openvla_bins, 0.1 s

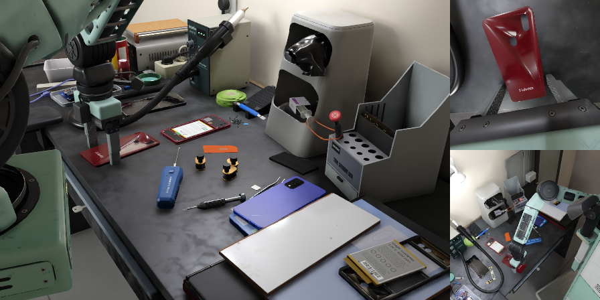R -253 0 1013, 0 88 47, 65 36 -67, 86. Camera 493, 0 -88 -47

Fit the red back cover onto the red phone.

129 128 128 128 128 128 198
